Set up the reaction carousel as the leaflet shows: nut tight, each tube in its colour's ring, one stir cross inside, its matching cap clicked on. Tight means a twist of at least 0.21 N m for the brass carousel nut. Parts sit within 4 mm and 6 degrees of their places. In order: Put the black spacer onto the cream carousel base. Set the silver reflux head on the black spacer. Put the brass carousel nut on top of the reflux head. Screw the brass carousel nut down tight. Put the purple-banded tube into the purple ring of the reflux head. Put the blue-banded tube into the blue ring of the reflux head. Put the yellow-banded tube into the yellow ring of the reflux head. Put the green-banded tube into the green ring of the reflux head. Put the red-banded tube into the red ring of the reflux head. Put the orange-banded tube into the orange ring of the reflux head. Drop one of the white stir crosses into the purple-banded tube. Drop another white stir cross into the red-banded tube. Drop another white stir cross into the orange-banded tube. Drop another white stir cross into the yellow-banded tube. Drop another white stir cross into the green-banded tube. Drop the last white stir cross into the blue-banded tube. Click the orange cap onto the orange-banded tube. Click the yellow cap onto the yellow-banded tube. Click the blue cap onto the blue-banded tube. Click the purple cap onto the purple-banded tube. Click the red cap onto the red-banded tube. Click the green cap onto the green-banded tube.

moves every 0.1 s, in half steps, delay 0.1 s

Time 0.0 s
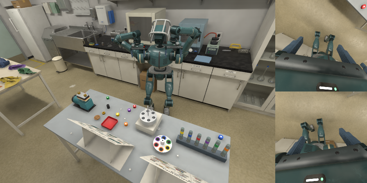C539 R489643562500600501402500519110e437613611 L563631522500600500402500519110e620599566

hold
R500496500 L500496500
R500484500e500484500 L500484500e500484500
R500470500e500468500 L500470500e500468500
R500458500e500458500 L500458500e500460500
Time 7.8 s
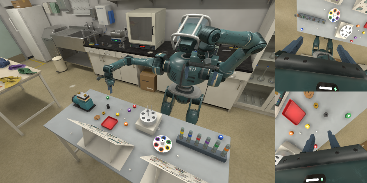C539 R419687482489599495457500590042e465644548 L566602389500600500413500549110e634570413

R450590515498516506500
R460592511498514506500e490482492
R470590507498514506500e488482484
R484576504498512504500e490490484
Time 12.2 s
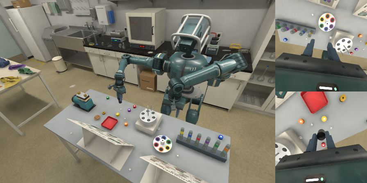C539 R447689459487598488430500571027e461637541 L536660383500600501413500549042e608587396

R589458448500474498500 L466604493
R589460448500474498500 L470604493
R589460448500474498500 L476606495e467570477
R589460448500474498500 L482608496e473574477
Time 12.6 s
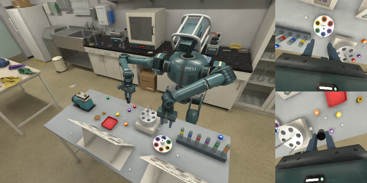C539 R469679446490598486416499555027e456628525 L527685382501600500413500550042e596605390

R589460450500476500500 L486606496e479576479
R587458450500476500500 L490600498e480572485
R585460450498474498500 L496582500
R581462454498476498500 L500558500
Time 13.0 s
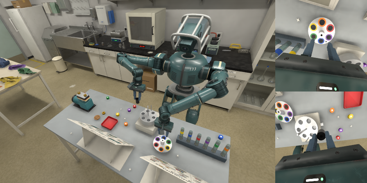C539 R489670435493599484407499538027e455618507 L524708381501600501413500550042e591621387

R567468462500482500500 L500530500e496524496
R549478471500486500500 Le502512496
R526490485
R508496496
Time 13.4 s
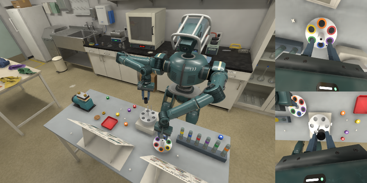C539 R502665428495599484403499526027e458613497 L524714381500600500413500549042e591624386

hold
hold
R502508494
R504516488
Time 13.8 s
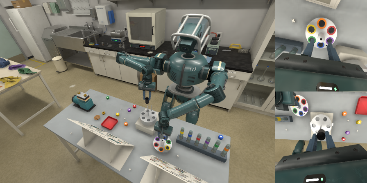C539 R503664428495598483403500525027e458613496 L524714381500600500413500549042e591624386

R504524490
R502526496
R500520500
R500512502
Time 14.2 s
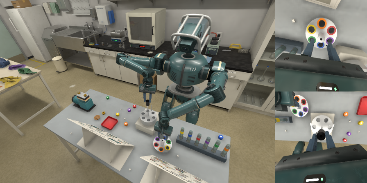C539 R503669426495599483403500526027e458614493 L524714381500600500413500549042e591624386

R500508500
R500508500
R500508500
R500510500
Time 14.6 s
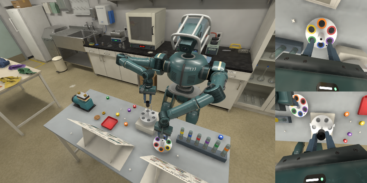C539 R503671426495598483403500526027e458615493 L524714381500600500413500549042e591624386

hold
hold
hold
R500524500 L500518498
